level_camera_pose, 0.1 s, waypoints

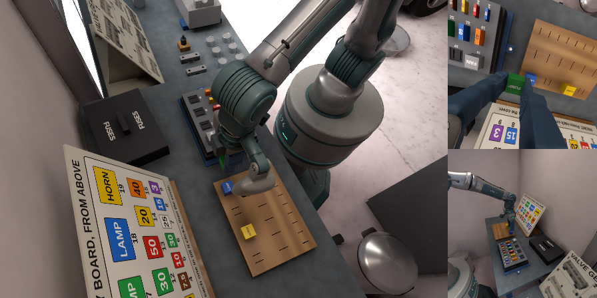R 52 553 260, 0 100 -1, 39 -1 -92, 27. Camera 1524, 6 88 48, 100 -7 0
R513638315500600499539499408027

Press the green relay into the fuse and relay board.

R508638327501600499539499408016
